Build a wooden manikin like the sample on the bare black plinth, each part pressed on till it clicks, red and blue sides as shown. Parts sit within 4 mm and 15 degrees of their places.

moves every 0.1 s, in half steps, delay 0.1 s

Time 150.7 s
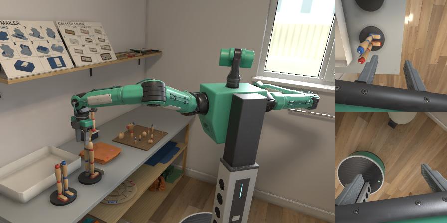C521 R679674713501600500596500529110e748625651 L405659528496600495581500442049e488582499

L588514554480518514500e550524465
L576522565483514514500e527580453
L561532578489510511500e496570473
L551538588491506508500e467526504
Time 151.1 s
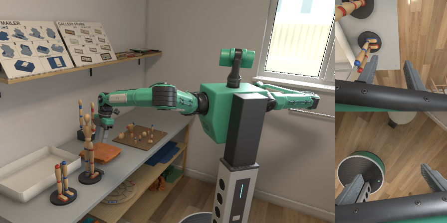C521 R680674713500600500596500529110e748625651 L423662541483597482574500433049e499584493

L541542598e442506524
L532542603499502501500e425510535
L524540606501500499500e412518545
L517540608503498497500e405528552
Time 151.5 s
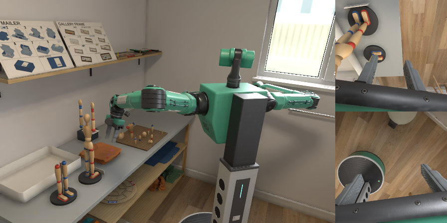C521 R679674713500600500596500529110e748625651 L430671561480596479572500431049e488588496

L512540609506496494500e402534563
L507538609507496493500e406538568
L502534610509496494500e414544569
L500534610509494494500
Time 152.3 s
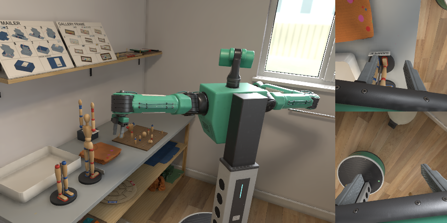C521 R679674713501600500596500529110e748625651 L431686608490599487577500436049e452604526

L493532612511494492500
L490532612511494492500
L488532610513492493500
L488532610513492493500
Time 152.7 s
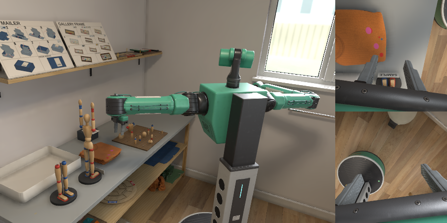C521 R679674713501600500596500529110e748625651 L429693632496600494580499440049e441614544

L488530610513492493500
L487532612513492493500
L487532609513492493500e487538592
L486534607513494493500
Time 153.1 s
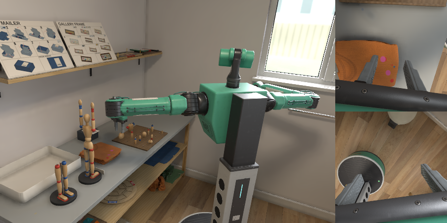C521 R679674713501600500596500529110e748625651 L426700656503600502584499445049e436624563

L484532609514494494500
L484538609514492494500
L483538607514492494500
L483540607514492494500
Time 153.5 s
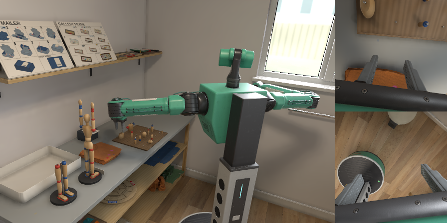C521 R679674713501600500596500529110e748624651 L422708680508599511586499450049e436632582

L484542600514492494500
L487546595513492496500e525538593
L490546575511494497500
L494542551507496499500
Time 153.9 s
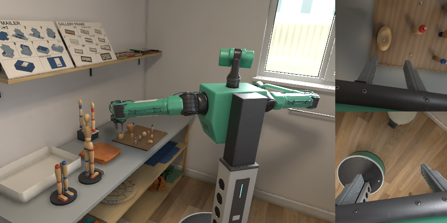C521 R679674713501600500596500529110e748624651 L419718701512597520589499454049e440641602

L496528524
hold
hold
hold
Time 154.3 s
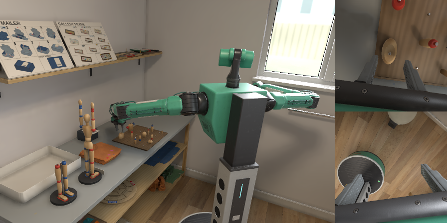C521 R679674713500600500596500529110e748624651 L419723706512597522589499455049e443645610

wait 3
L500498497
hold
hold
L500498497
hold
L501512501
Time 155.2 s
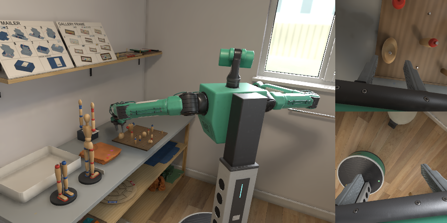C521 R679674713500600500596500529110e748624651 L418723706511597522589500455049e443645609

L503538511501498499500
L504554518
L506552517
L507542510
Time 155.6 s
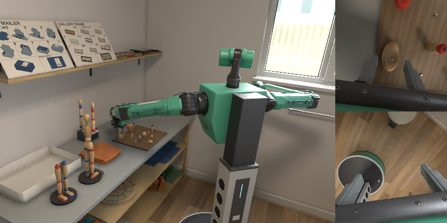C521 R679674713500600500596500529110e748624651 L419730708512597523590499456049e446649613

L504528504
L503518503
hold
hold
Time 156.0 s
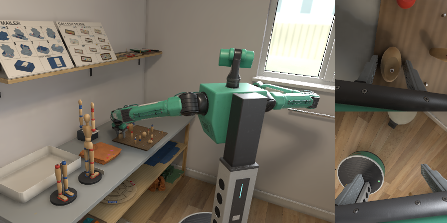C521 R679674713500600500596500529110e748624651 L419737710512597523590499456049e449653617

hold
L500498497500500500460
L500498497500500500460
L501498499500500500460
L501498499501500501490
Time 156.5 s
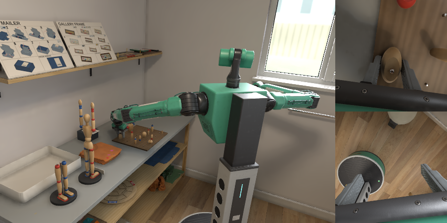C521 R679674713500600500596500529110e748624651 L419737710512597523590499456036e449653617

L501498499501500501490
L500498497500500500490
hold
hold
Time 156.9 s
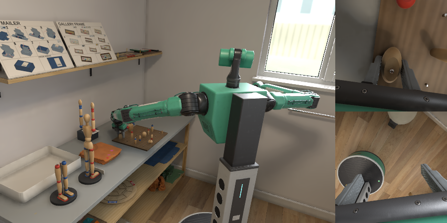C521 R679674713500600500596500529110e748624651 L420737710511597523590500456035e449653617

hold
hold
L501482499
L501464496
L506450483503500500500e476470470
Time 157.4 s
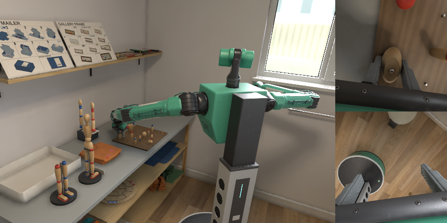C521 R679674713500600500596500529110e748624651 L420736710512597523590500456035e448652617

L513446465506500497500
L523444441509502494500
L531446418510504493500
L536452405514504492500
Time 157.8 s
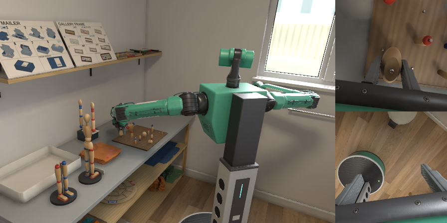C521 R679674713500600500596500529110e748624651 L423725701513595527590500456035e442646604

L537458398514504492500
L539464397514504492500
L539468397513504490500
L539470394513504490500
